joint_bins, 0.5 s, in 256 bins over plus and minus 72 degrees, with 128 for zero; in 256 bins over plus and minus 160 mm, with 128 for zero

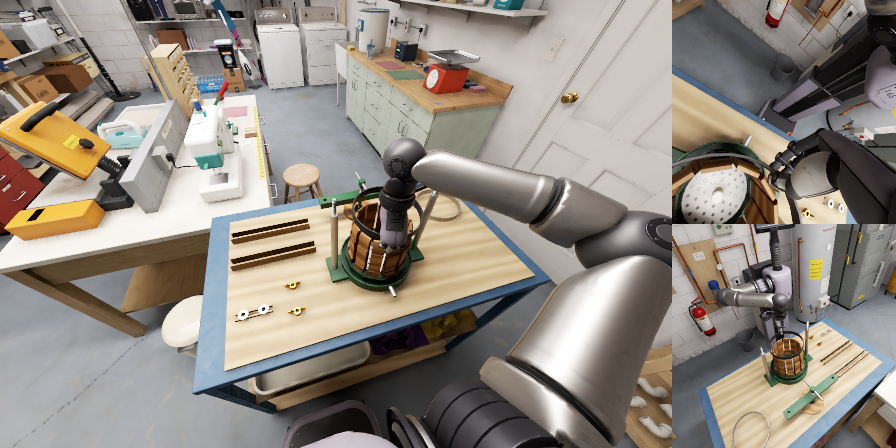R joints 131 65 59 112 -63 -95 -117, 409 -236 1090, 42 -16 -89, -84 31 -45, 0, tips 12 33 104, 19 42 103, 2 44 102, -8 34 56. Torso joints 826. Base. Head -16 47. Camera 127 -24 1498, 65 -18 -73, -27 -96 0

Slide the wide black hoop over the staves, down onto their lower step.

127 126 127 127 128 126 123 0 128 128 128 128 128 128 128 128 128 128 128 128 128 128 128 128 128 128
